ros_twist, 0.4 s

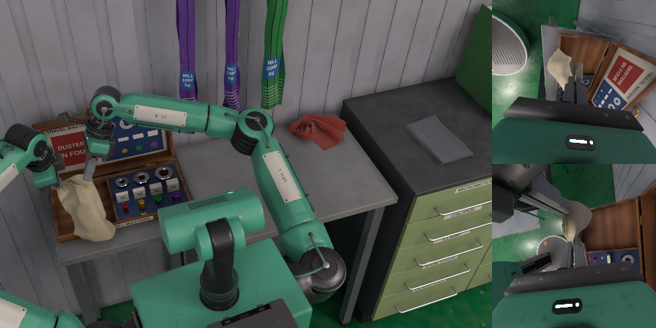R 564 169 220, -19 41 -89, 97 -5 -23, 4. L 558 246 226, 24 -19 -95, 96 -6 26, 2. Base. Camera -527 228 1282, 64 -30 -70, -40 -92 3

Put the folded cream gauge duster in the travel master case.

right_twist: {linear: {x: 0.069, y: -0.004, z: -0.022}, angular: {x: 0.00, y: 0.00, z: 0.00}}
right_gripper: {position: 0.000}
left_twist: {linear: {x: 0.075, y: -0.006, z: -0.019}, angular: {x: 0.02, y: 0.01, z: 0.00}}
left_gripper: {position: 0.000}
cmd_vel: {linear: {x: 0.000, y: 0.000}, angular: {z: 0.000}}
